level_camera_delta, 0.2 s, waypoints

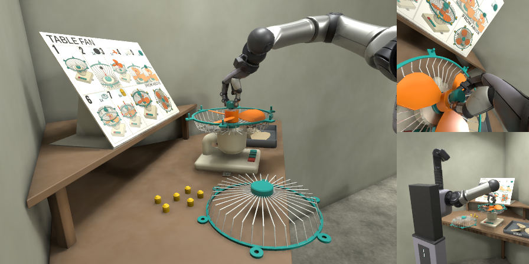R 100 129 780, 0 100 0, -61 0 79, 24, tips 14 22 104, 20 58 105, 5 58 105, -8 36 47. Base. Camera 1096, -1 27 96, 100 4 0

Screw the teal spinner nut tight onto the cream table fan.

R497499503500500500487t499500500i500499500m500499500r500500500 B500500500
